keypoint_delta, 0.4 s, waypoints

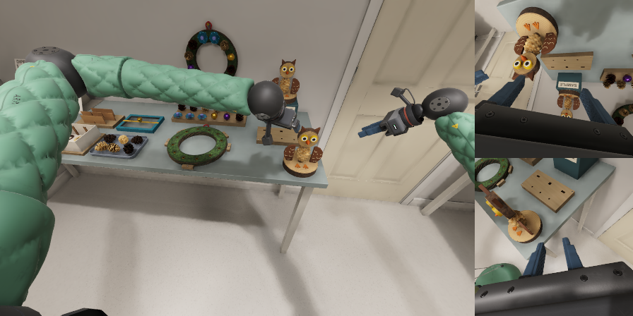R 468 399 580, -49 74 46, 69 0 73, 32. L 150 351 555, 40 70 59, -83 1 55, 102. Base. Camera 586, 0 67 74, 100 0 0

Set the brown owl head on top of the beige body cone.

done
